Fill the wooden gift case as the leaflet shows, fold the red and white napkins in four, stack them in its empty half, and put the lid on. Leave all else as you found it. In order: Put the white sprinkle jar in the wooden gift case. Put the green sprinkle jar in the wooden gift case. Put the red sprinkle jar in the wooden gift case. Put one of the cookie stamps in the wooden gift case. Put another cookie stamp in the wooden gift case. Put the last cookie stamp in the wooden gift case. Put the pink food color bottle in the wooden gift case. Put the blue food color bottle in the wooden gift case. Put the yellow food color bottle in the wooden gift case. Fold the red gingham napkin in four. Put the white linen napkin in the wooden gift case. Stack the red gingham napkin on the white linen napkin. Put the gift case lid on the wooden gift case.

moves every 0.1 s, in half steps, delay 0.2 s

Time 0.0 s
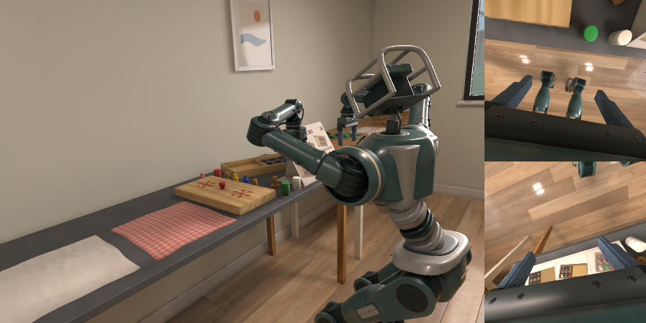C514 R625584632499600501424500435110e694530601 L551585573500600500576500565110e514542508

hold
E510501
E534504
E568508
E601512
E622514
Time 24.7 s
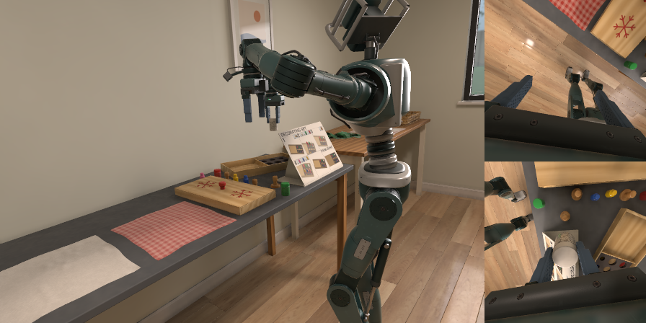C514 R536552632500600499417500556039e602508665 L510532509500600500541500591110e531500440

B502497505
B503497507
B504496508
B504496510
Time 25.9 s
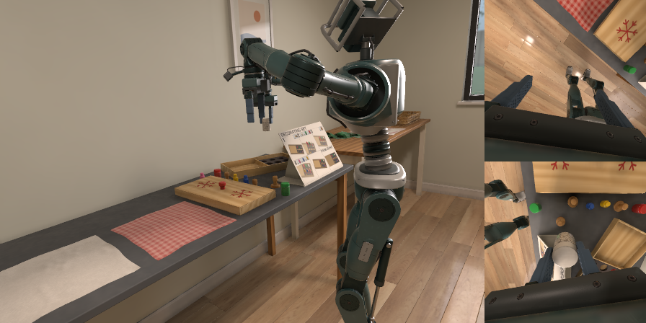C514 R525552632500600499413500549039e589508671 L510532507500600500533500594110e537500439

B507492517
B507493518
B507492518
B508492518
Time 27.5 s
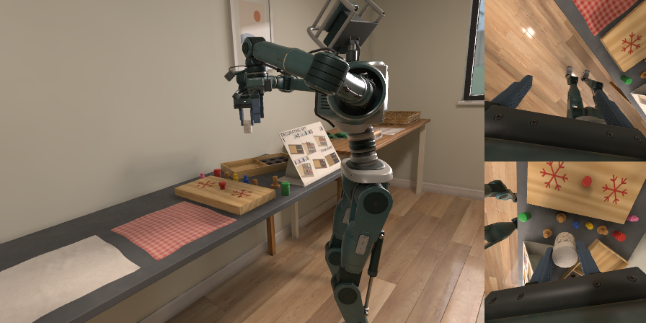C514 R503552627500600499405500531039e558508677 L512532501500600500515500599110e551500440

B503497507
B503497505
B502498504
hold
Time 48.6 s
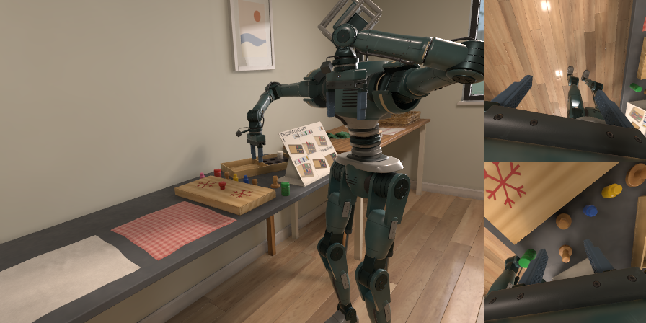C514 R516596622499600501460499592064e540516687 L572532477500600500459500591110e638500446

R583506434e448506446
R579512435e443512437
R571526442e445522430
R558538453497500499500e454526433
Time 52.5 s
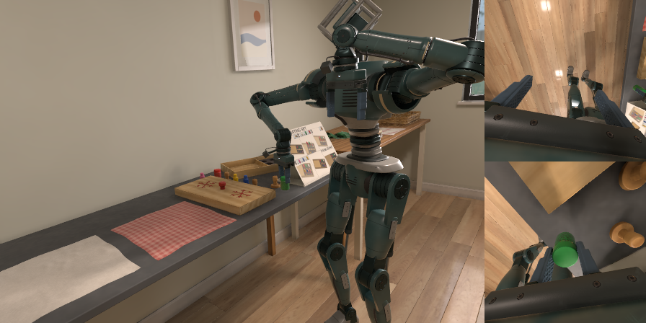C514 R541612600500600500460500592039e523524667 L572532476500600500459500591110e638500446

R434454554
R424474563
R419488565
R419490567
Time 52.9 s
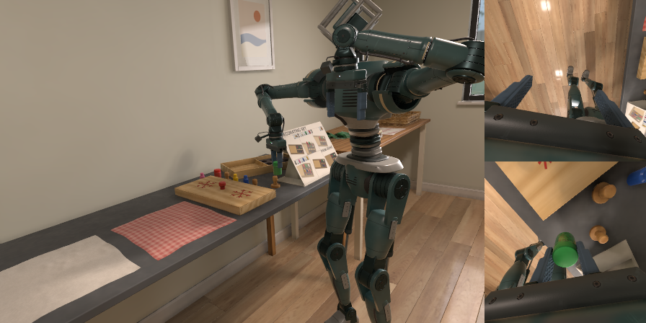C514 R530599609501600500460500592039e534517681 L572532477500600500459500591110e638500446

R420490569
R422490570
R433492577
R445494586
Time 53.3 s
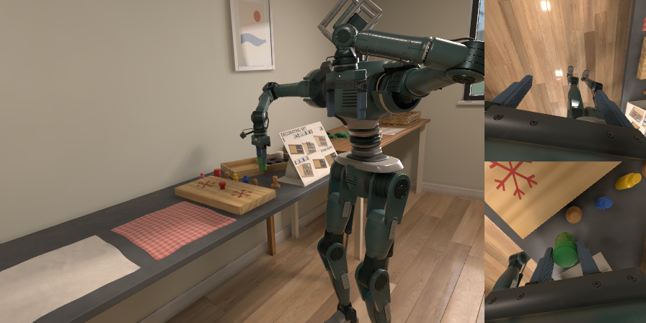C514 R514597624501600500460501592039e543517689 L572532476500600500459500591110e638500446

R463496597
R479496602503500501500
R493498606
R499500604e567510530 Le502500499
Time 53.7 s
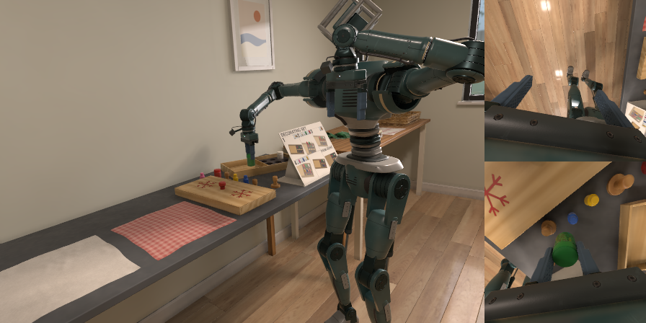C514 R504595642501600500460501592039e553517696 L572532476500600500459500591110e638500446

R502500605e565514524
R501500603
R503500602
R507500603
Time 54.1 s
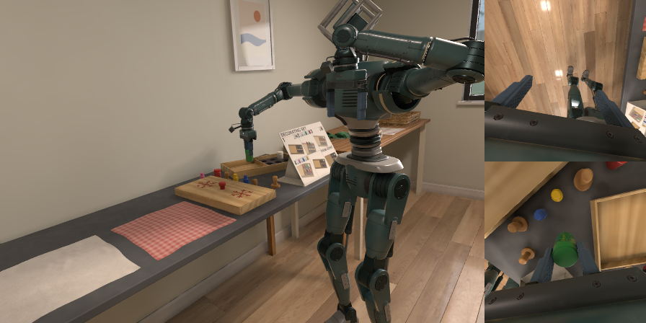C514 R503595664500600500460500592039e567519701 L572532477500600500459500591110e638499446

R515502602
R526504601e554512509
R536504595
R544506593
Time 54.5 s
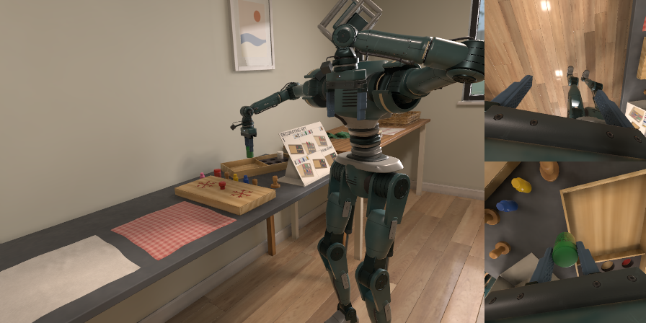C514 R506596686500600500460500592039e577520703 L572532476500600500459500591110e638500446

R550506593
R552506592e551504502
R552506592e544508500
R552506592e542506499
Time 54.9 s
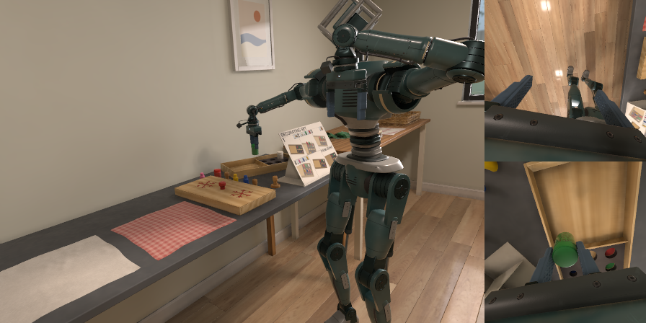C514 R517597708500600500460500592039e588521704 L572532476500600500459500591110e638500446

R552508592e531504498
R552506592e525504498
R551506590e516502499
R550510587e508506499
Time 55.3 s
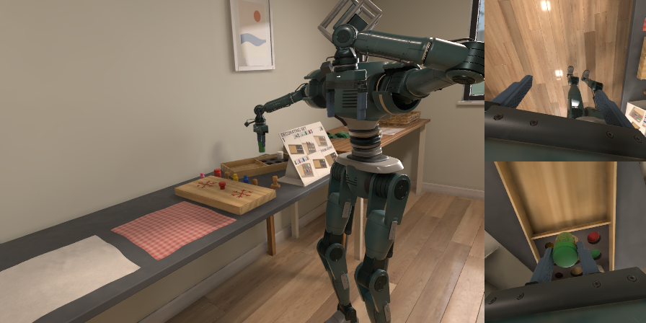C514 R526598725500600500460500592039e595523704 L572531476500600500459500591110e638500446

R550518586502500499500e503512497
R546532580e492520496
R531554555
R515570531
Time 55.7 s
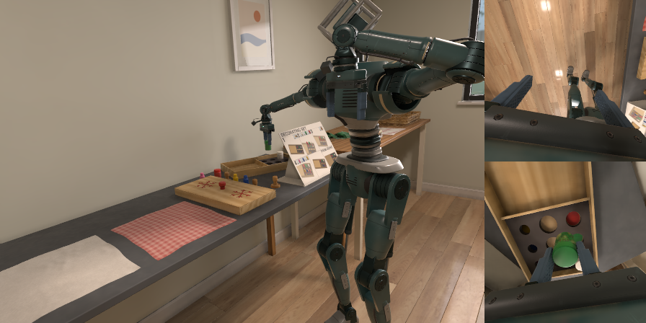C514 R537602744500600500460500592039e596525703 L572531476500600500459500591110e638499446

R504564511
R501548504
R500526500
hold
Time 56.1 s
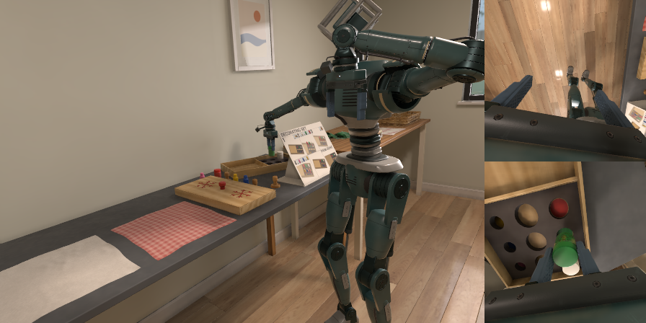C514 R540615750500600500460500592039e591531703 L572532477500600500459500591110e638499446

hold
R500500500
hold
hold
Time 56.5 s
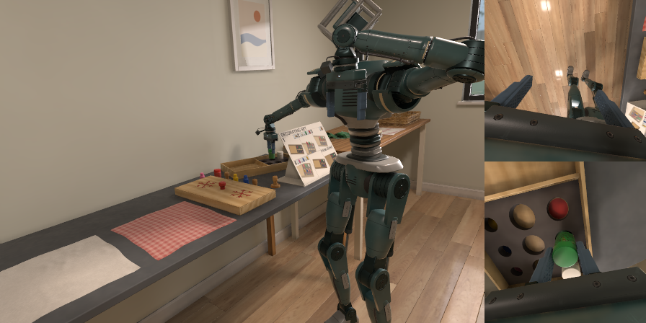C514 R540617750500600500460500592039e590532703 L572532477500600500459500591110e638499446

R501502497
R501506497
R502510499
R500510500
R500510500
R500510500
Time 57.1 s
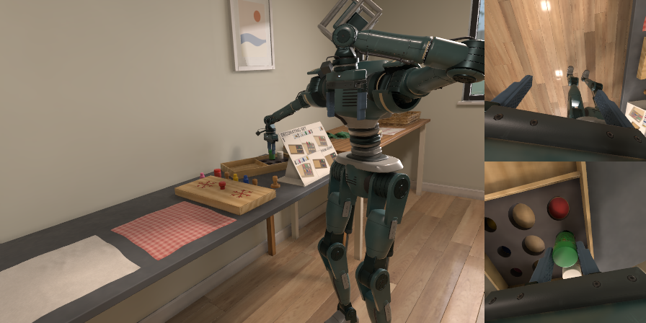C514 R540619749500600500460500592039e590533702 L572532477500600500459500591110e638499446

R500508500
R500506500
hold
hold
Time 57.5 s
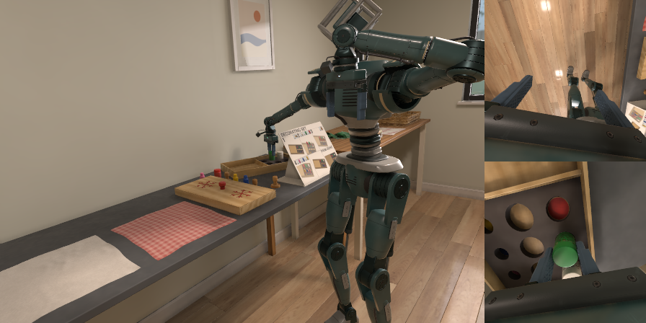C514 R540621749500600500460500592039e589534702 L572532477500600500459500591110e638499446

hold
R500502500
R500506500
R500508500
R500508500
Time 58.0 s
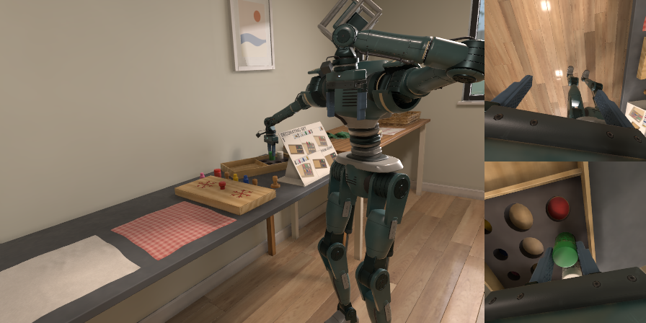C514 R541622749500600500460500592039e589534702 L572532477500600500459500591110e638499446

R500508500
R500506500
hold
hold
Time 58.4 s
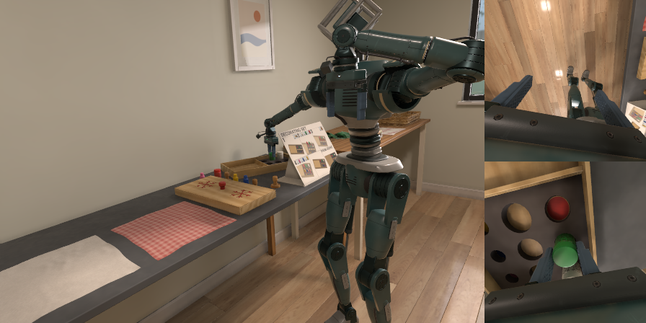C514 R541623749500600500460500592039e588535702 L572532477500600500459500591110e638499446

hold
R500500500500500500511
hold
hold
hold
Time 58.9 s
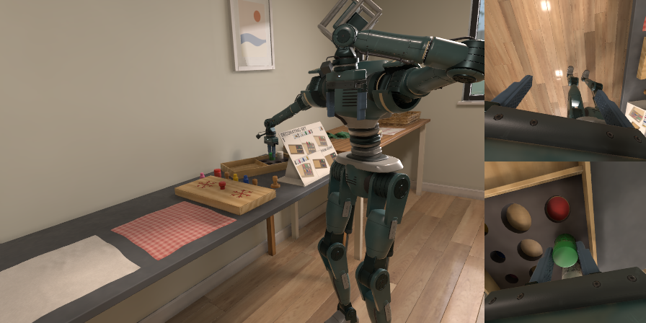C514 R541623749500600500460500592048e588535702 L572532477500600500459500591110e638499446

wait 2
R500476500e512490504
R497450497e523474507
R489426487e527460510
R478416474e524454509
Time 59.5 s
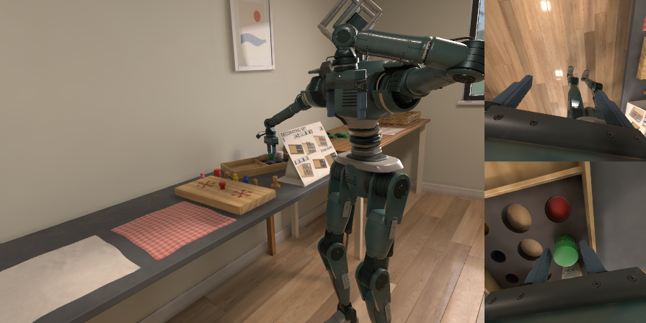C514 R540620750500600500460500592050e590533702 L572532477500600500459500591110e638500446

R465422459e518460504
R451438449500500500503e503470503
R437460439e482482504
R427478434e467490503
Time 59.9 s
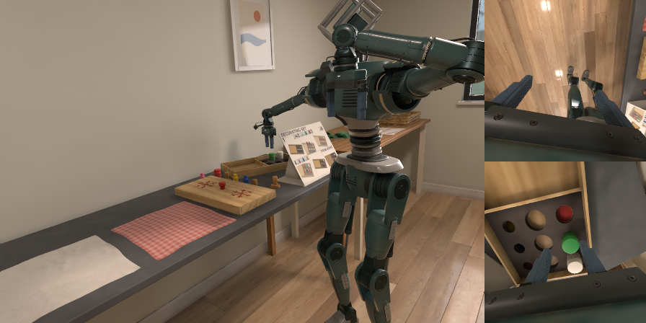C514 R535604743500600501460499592050e594524704 L572531476500600500459500591110e638499446

R422490431e456496500
R421496434e445496500
R423500433e444494498
R423502433498500501504e441496494
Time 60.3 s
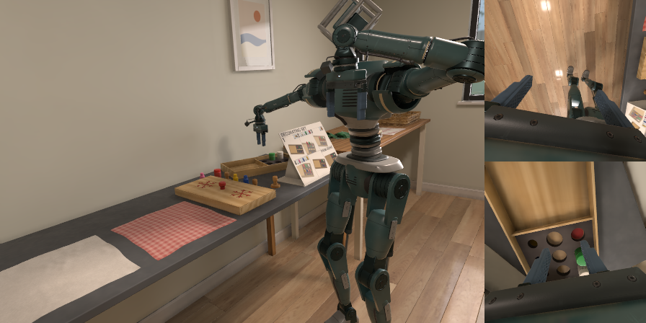C514 R520599730500600501460499592053e585523704 L572531477500600500459500591110e638499446

R423500433
R423500435
R426500436
R425500434500500500504
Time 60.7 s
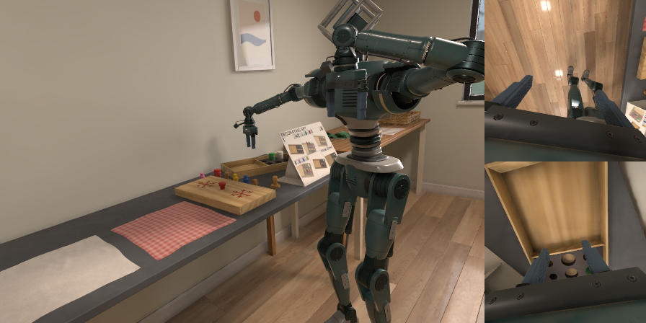C514 R503599716500600500460500592057e572521702 L572532477500600500459500591110e638500446

R423500433
R423500433
R423500435
R426500436501500502503
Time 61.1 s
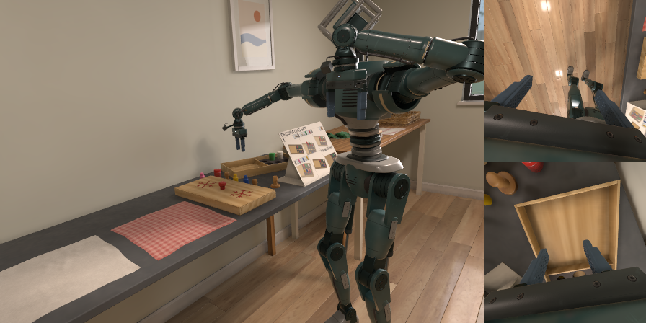C514 R488599702501600500460500592061e555518696 L572532477500600500459500591110e638500446

R424504437
R425510439
R428524444500500500500
R439534455
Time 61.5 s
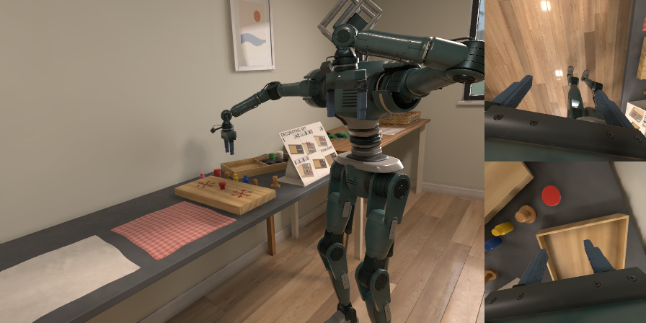C514 R471600688500600500460500592064e539517686 L572532477500600500459500591110e638500446

R454536469
R466532482
R483518493
hold
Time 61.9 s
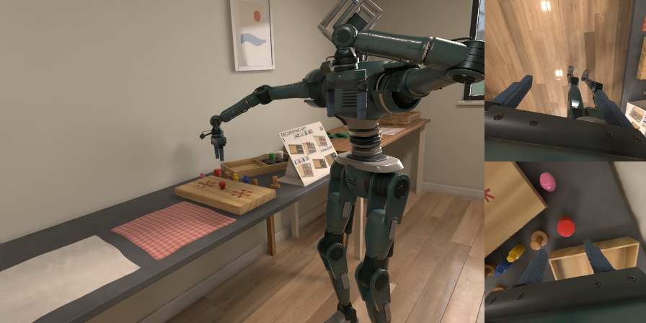C514 R460607680501600500460500592064e527522673 L572532476500600500459500591110e638500446

R500500500
hold
R500504500500500500497
R497518503
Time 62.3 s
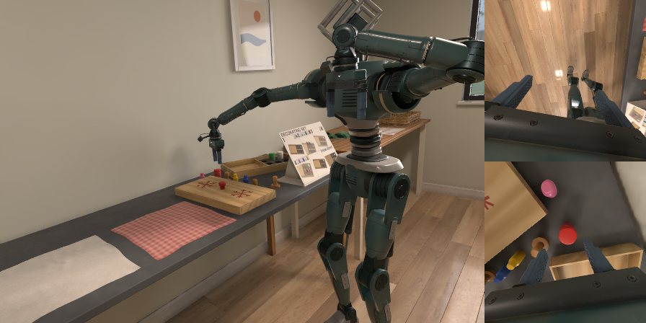C514 R458608679500600500460500592064e526523672 L572532477500600500459500591110e638500446

R493538504500500500496
R489558506
R491566505500500500497
R495556504
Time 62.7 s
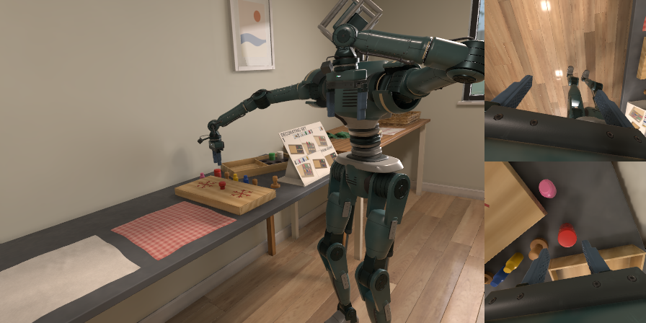C514 R457614680500600500460500592057e524530666 L572532477500600500459500591110e638500446

R498538501e493566435
R502522499501500502500e497554442
R504510499e499534465
Re500514487
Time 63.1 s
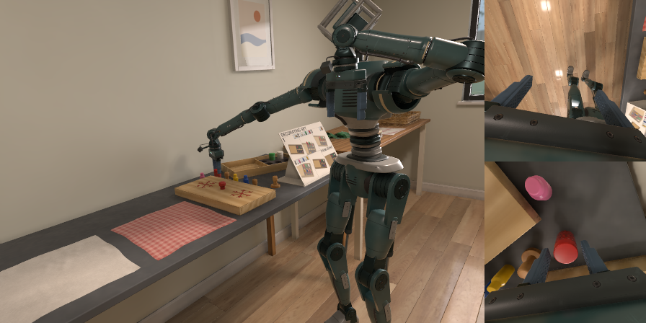C514 R456624680500600500460500592054e522544653 L572532476500600500459500591110e638500446

R501500502
hold
hold
hold
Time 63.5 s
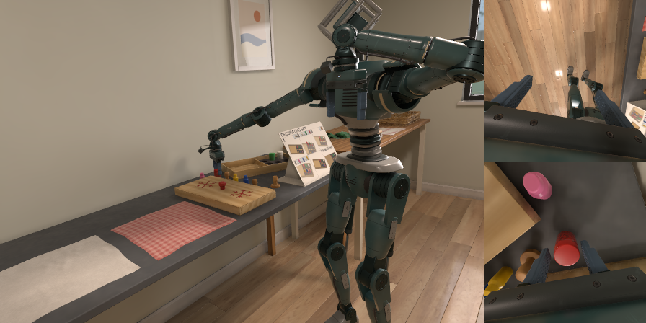C514 R457625680500600500460500592054e522546651 L572532477500600500459500591110e638499446

R500500500500500500496
hold
R500500500500500500496
hold
R500500500500500500496
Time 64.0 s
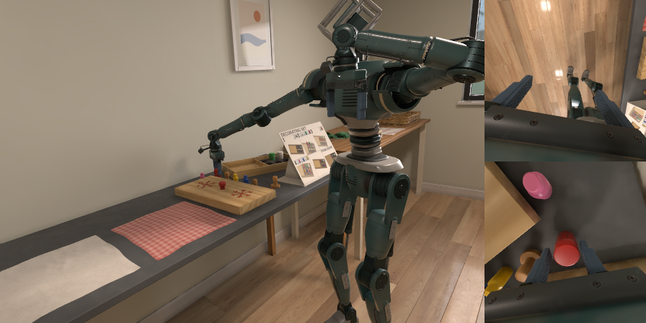C514 R457625680500600500460500592047e522546651 L572532476500600500459500591110e638499446

hold
R500500500500500500496
hold
R500500500500500500496
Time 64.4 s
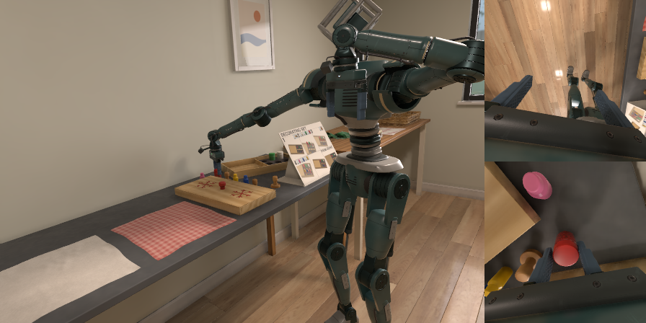C514 R457625680500600500460500592039e522546651 L572532476500600500459500591110e638499446

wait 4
R494488502e499460542
R495476504
R494466502
R501468502
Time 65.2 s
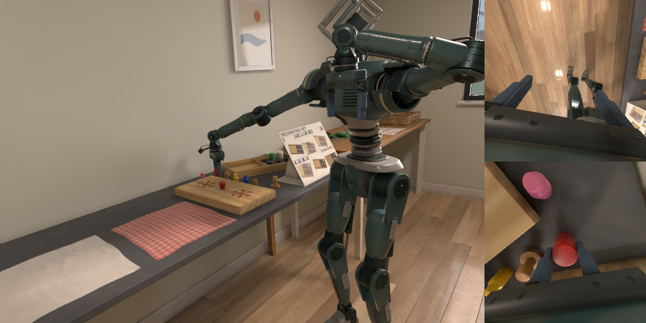C514 R456624680500600500460500592039e522539658 L572532476500600500459500591110e638500446

R501446504
R507418508
R528420526
R555448549
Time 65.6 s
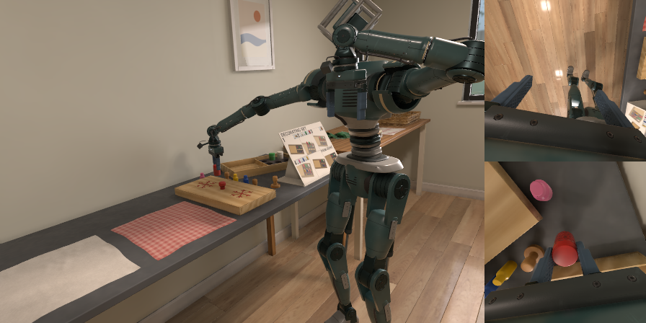C514 R456614681500600500460499592039e525527669 L572532476500600500459500591110e638500446

R573476566
R576490569
R578496569
R579498571
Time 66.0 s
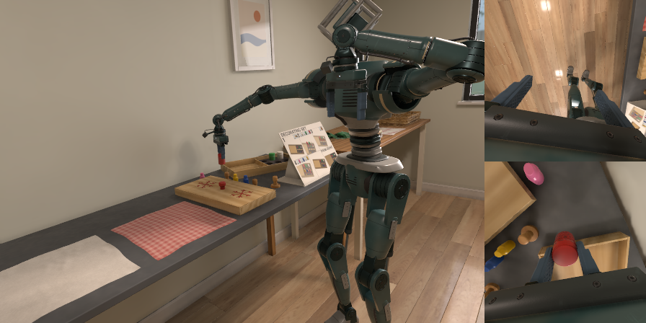C514 R468604692499600500460499592039e539519685 L572532477500600500459500591110e638500446

R579498572
R579498572
R579500573499500498500
R579498571
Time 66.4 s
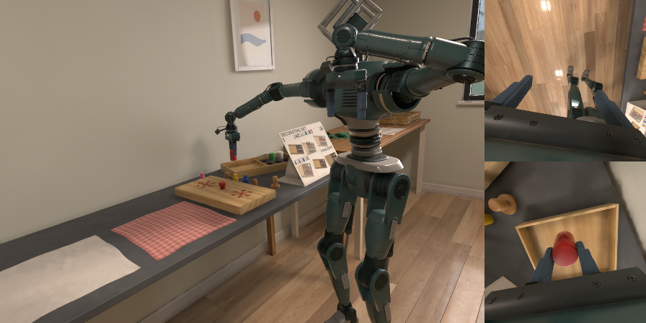C514 R485603707499600500460499592039e554518696 L572532477500600500459500591110e638500446

R579498571e563502523
R579498573e564504521
R579500571e563502517
R579498573e557502512
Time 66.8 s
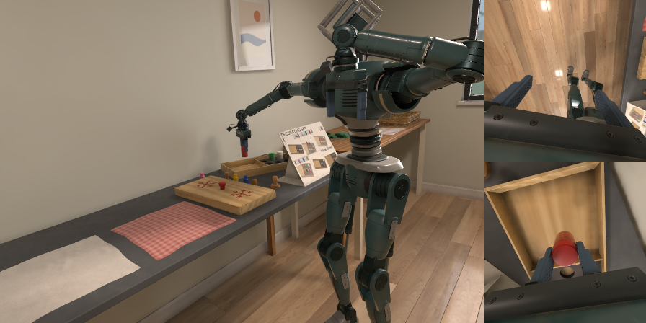C514 R501603722500600500460500592039e568518701 L572532476500600500459500591110e638500446

R579500572
R577504571
R564528559
R542556537
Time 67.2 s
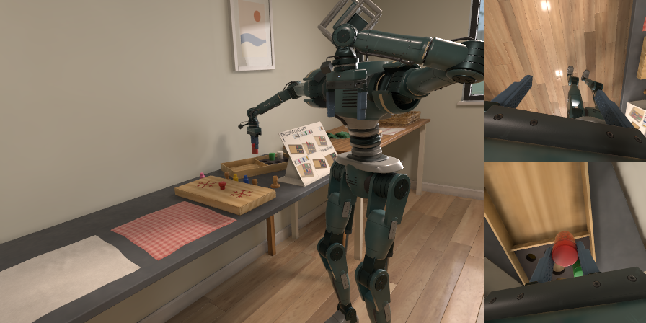C514 R518603737500600500460500592039e579518704 L572532476500600500459500591110e638500446

R519564519
R504554507e475528496
R501534502e485516494
Re493506498
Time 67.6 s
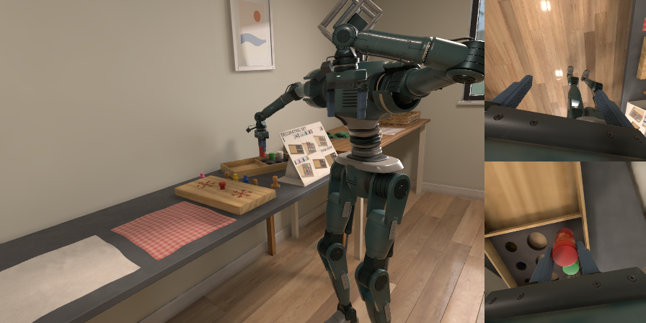C514 R526614744500600500460500592039e575522703 L572532477500600500459500591110e638500446

hold
hold
R502500499
R504502499
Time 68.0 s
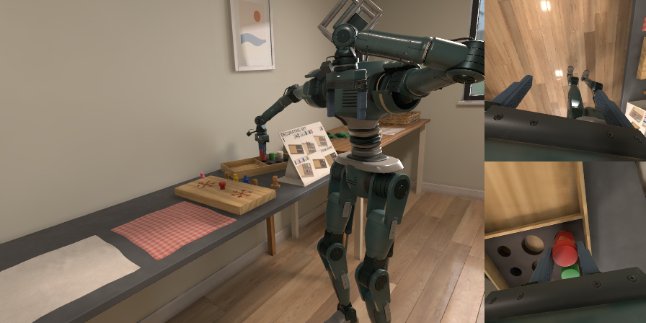C514 R526617744500600500460500592039e575523703 L572532476500600500459500591110e638500446

R504506499
R504508499
R502508499
R500508500
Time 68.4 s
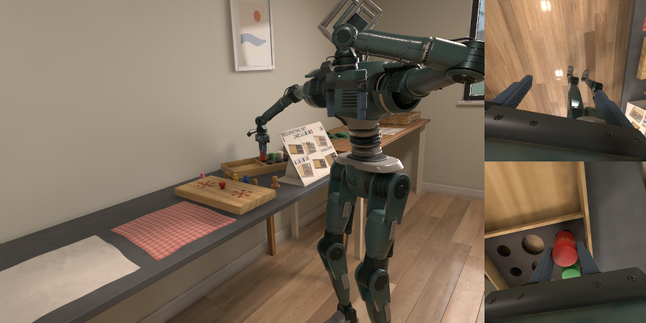C514 R526618744500600500460500592039e575523703 L572532477500600500459500591110e638500446

R499510498
R497508499
R500506500e508516499
R501504502e515524499
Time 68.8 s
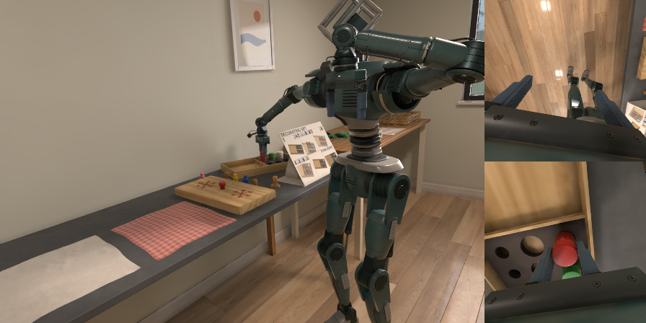C514 R526620743500600500460500592039e574524702 L572532477500600500459500591110e638500446

Re513520500
hold
R499500498
hold
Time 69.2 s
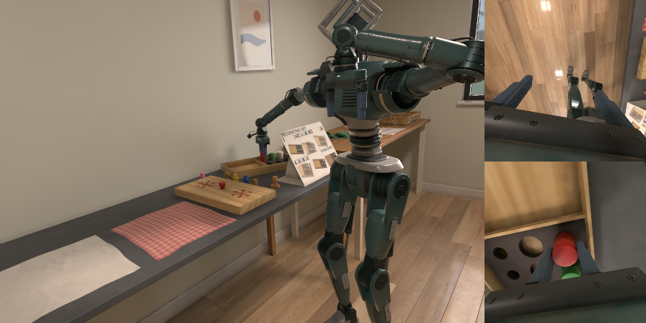C514 R526621744500600500460500592039e576528702 L572532477500600500459500591110e638500446

R500500500
R500502500e504508499
R500506500e509520497
R500508500e513530496
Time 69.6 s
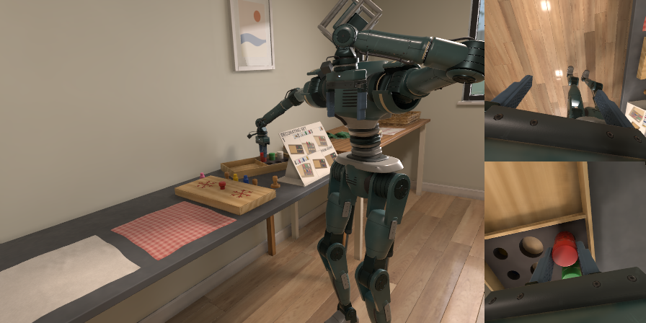C514 R526621744500600500460500592039e576528702 L572532477500600500459500591110e638500446

R500510500e509534497
R498510501e508526493
R500508500
hold
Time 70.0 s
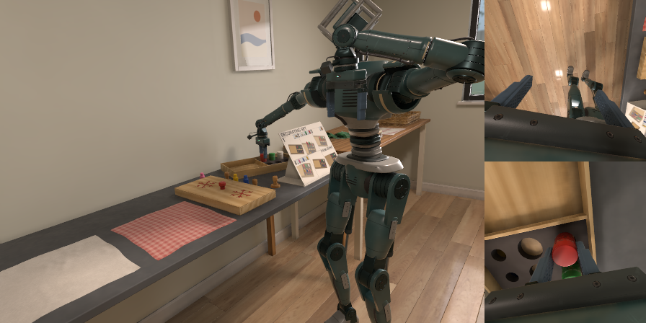C514 R526623744500600500460500592039e578534701 L572532476500600500459500591110e638500446

hold
hold
R498500501500500500511
hold
hold
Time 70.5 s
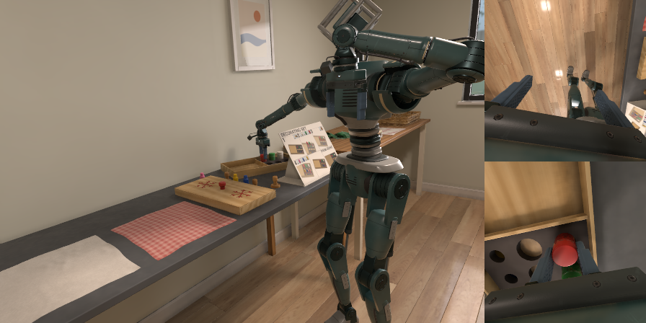C514 R526624744500600500460500592040e578535701 L572532477500600500459500591110e638500446

hold
hold
hold
R500472500
R499444496
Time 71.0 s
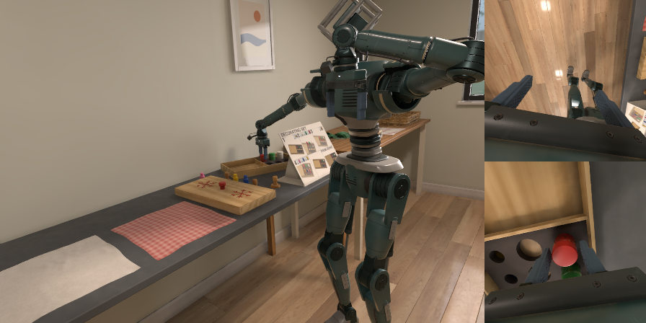C514 R526623744500600500460500592050e578535701 L572532477500600500459500591110e638500446

R491422480e535462511
R479416463e533466510
R464428443e519472506
R451450424e501478504
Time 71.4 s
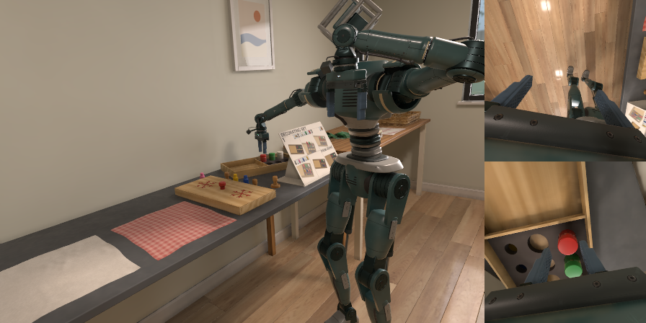C514 R524609740500600500460500592050e584528703 L572532476500600500459500591110e638500446

R442474416e483490499
R436488412
R434496410
R436502412
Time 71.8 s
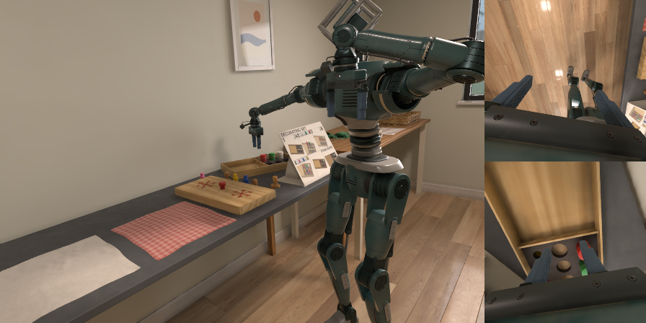C514 R513601723500600500460500592050e582524703 L572531477500600500459500591110e638499446

R437500414
R437500414e441490488
R436500412
R436500410
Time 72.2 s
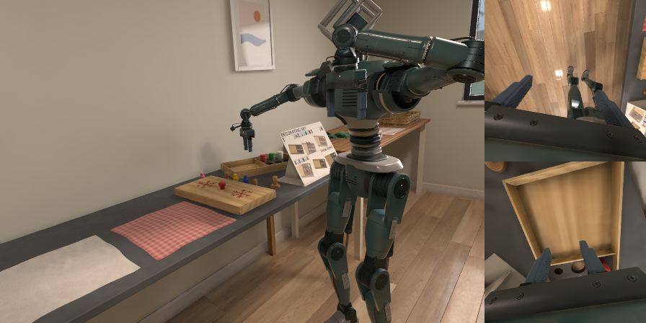C514 R499602705500600500460500592050e570521702 L572532476500600500459500591110e638500446

R436500412
R437500414
R438504415
R438508415
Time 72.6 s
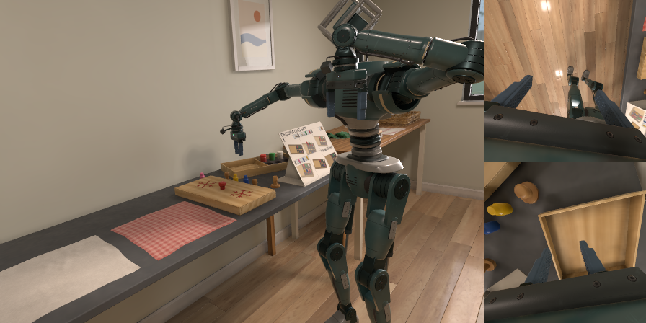C514 R486602686501600500460500592050e554518696 L572532476500600500459500591110e638500446

R444518422
R449526431
R463532447
R475528464
